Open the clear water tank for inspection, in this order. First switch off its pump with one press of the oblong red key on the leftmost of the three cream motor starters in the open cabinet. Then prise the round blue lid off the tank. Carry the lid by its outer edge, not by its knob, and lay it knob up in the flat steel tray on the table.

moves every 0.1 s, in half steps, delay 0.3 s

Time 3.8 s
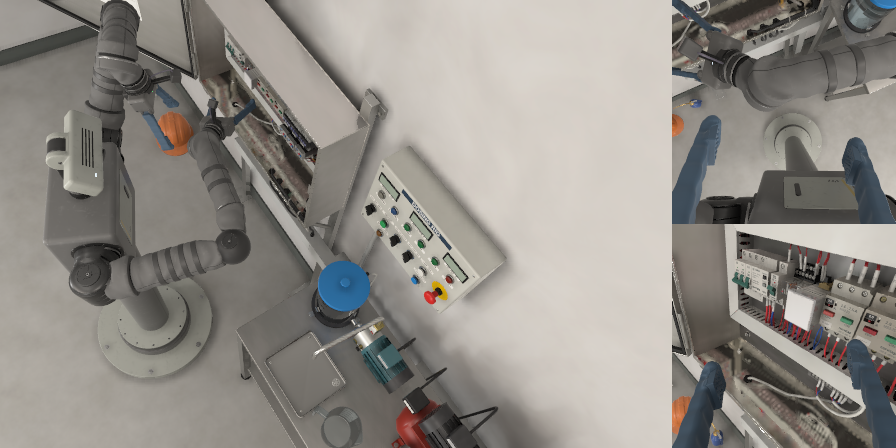C561 R463825530525526593594472483124e475813391 L429776459530595505504504400124e389750528

R499500512
R499500524
R497500549
R499500566
R500500576
R506500574
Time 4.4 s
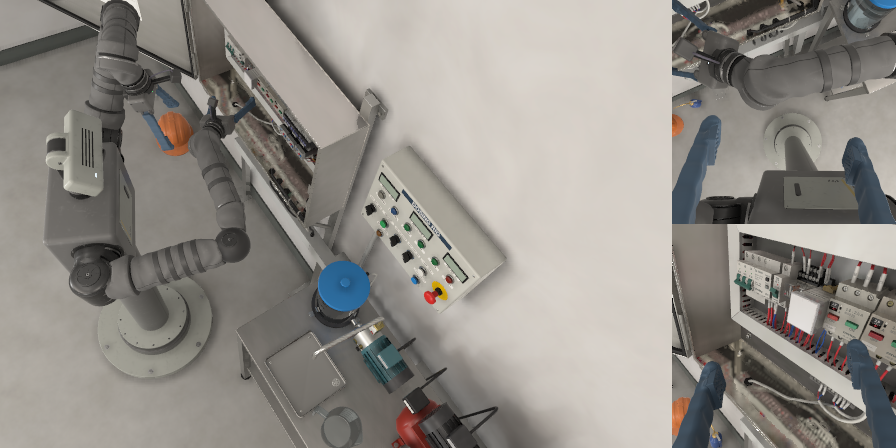C561 R463825533525526593594471483124e474814394 L429776459530595505504504400124e389750528

R512500557
R516500538
R517500524
R514500515
R511500511
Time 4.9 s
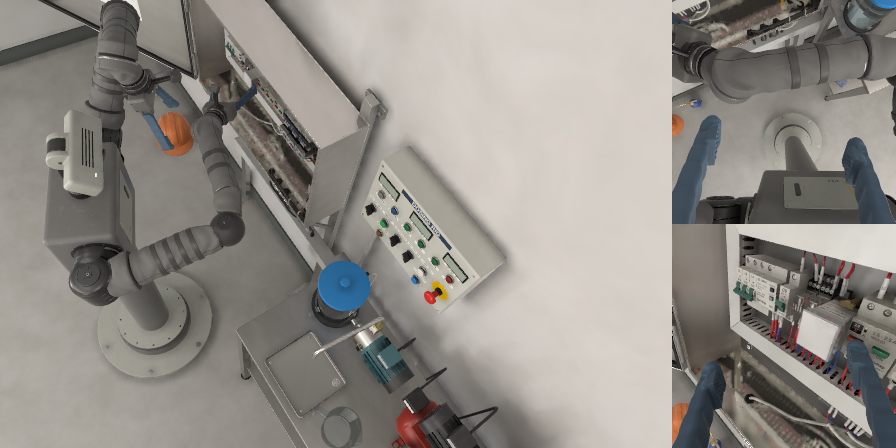C561 R464825547525526593594471483124e469813406 L429776459530595505504504400124e389750528

R513500511
R517500512
R520500514
R520500514
R520500514
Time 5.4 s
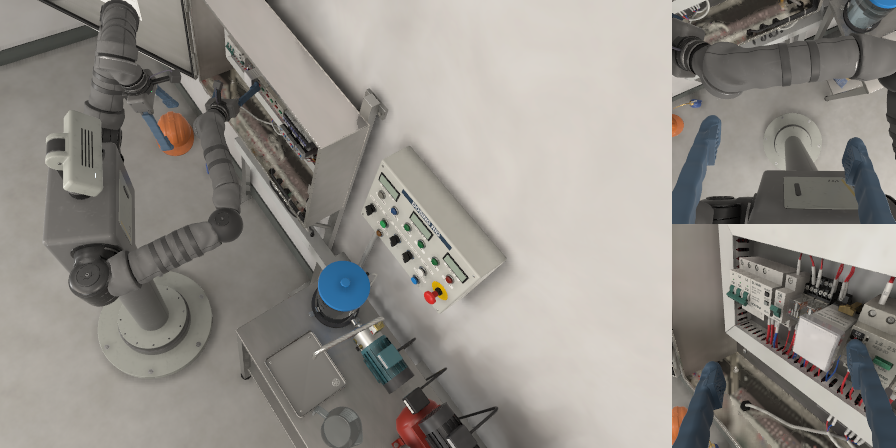C561 R465825549526526593594471481123e468814408 L429776459530595505504504400124e389750528

hold
hold
hold
R509502505
R500502496
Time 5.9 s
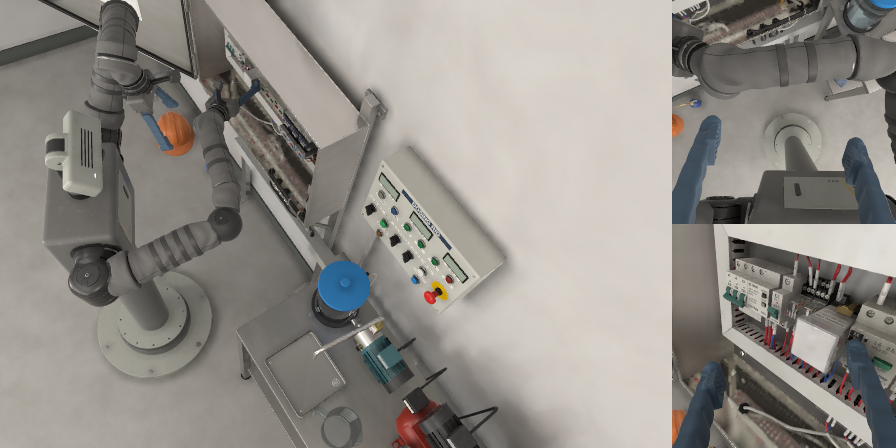C561 R466825550528525593594472479123e468814408 L429775459530595505504504400124e389750528

R484502482498494500500
R471504461498494504500e517502468
R470508431499500512500e526512447
R484514409502506520494e534522428
R512520390503512530500e538532405
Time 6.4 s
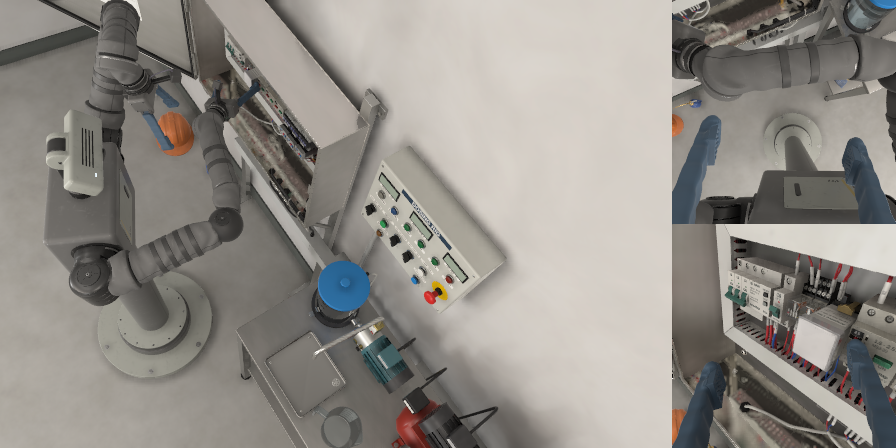C561 R464826547527526593594472481124e469814406 L430776459530595505504504400124e389750528

R530526376506514536500
R543528366506516540500
R547530362507518542500
R549530362505518542493
R547530362505518542500
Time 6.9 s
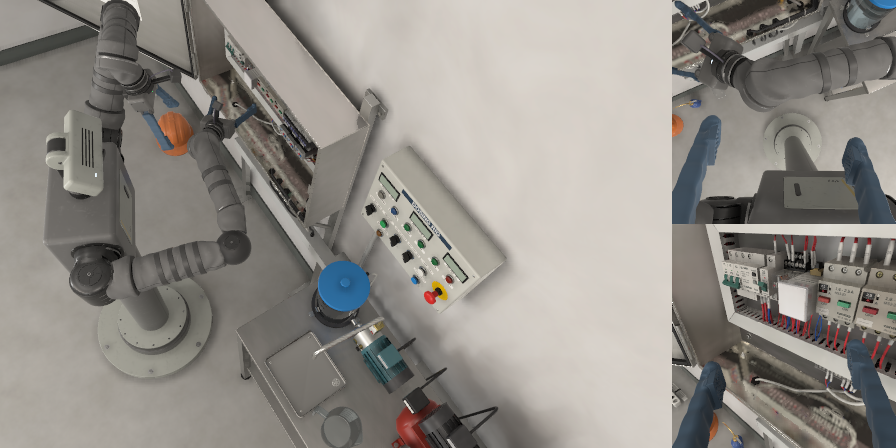C561 R466829525528528592596492473118e476821387 L429776459530595505504504400124e389750528

R549530362505518542500
R549530362507518542494
R549530362507520544500e483550363
R547530362507520544500
R547530362505518542500
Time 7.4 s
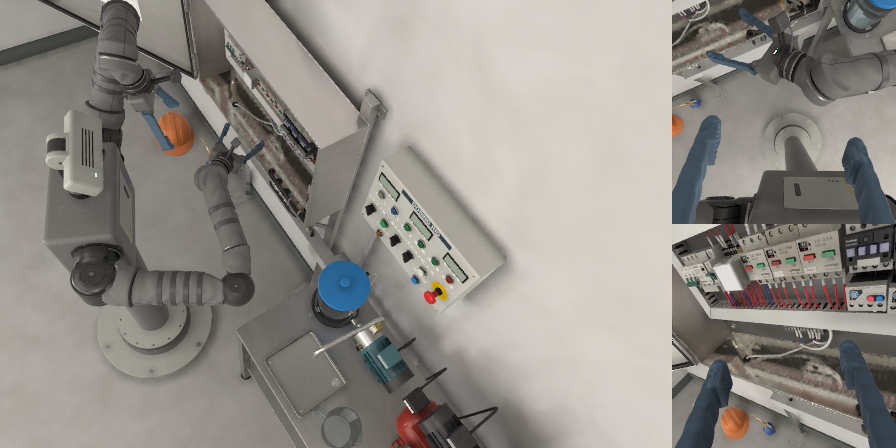C561 R476835497530533589590521462105e479830360 L429776459530595505504504400124e389750528

R547532364507518542492
R550532368508520539500
R550536374510524537493
R553540381514530533500
R556544387517534528493
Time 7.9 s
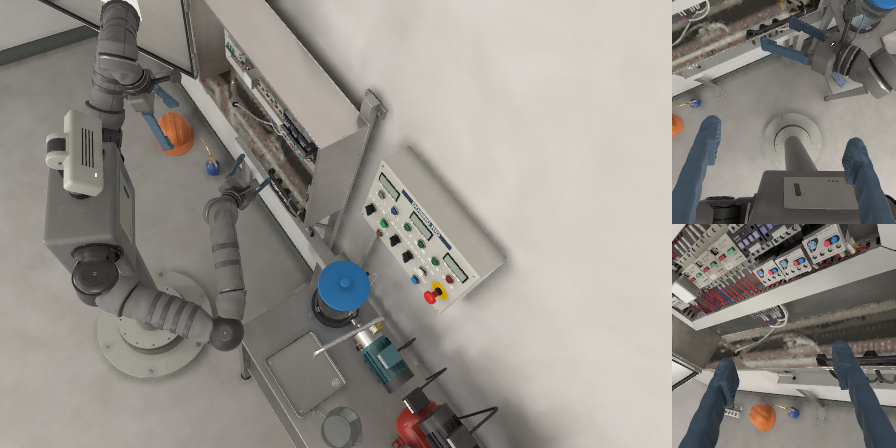C561 R486842469532538587573548452097e472838331 L429776459530595505504504400124e389750528

R557546393519538526500
R559546395521538524493
R557548395521538524500
R559548395521540524493
R559548395521540524500
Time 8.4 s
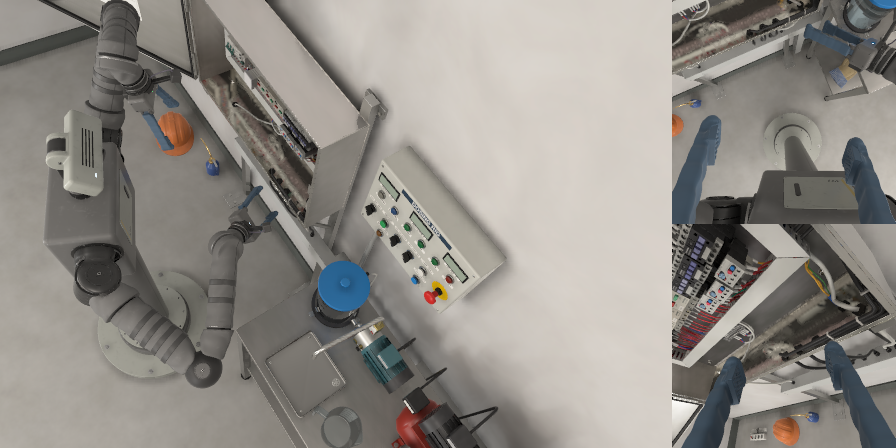C561 R498850445544536583548568445076e458848311 L429776459530595505504504400124e389750528

R559548395521540524493
R557548395521540524500
R557548395521540524493
R557548395521540522500
R559550395521540522493
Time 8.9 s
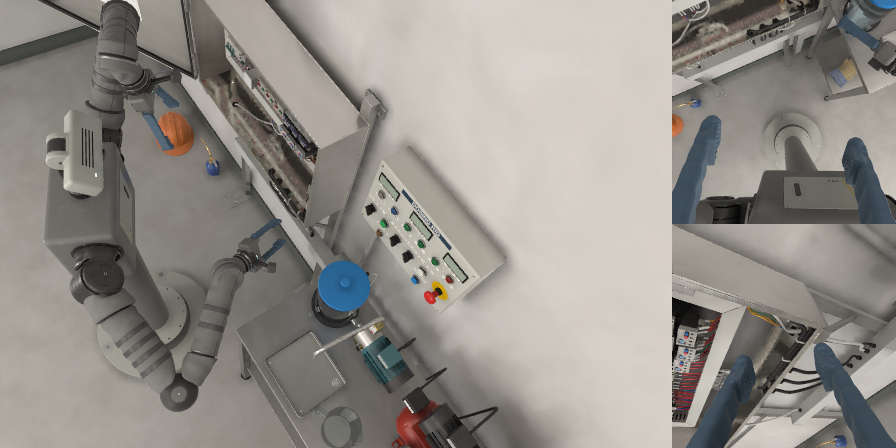C561 R510860423559533573520582447062e443854298 L429776459530595505504504400124e389750528

R557550395521540524500
R557550395523540524493
R557550393523540524500
R557548393521540524491
R555546397521538522500
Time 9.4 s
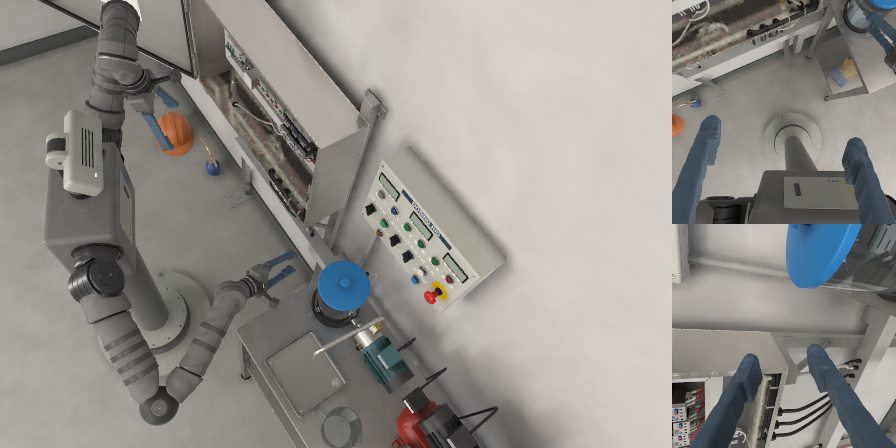C561 R522870402572534560491591459041e432856291 L429776459530595505504504400124e389750528

R552544404518536520500
R540538423514530517500
R528528445510522513500
R517514468
R508508485502506504500
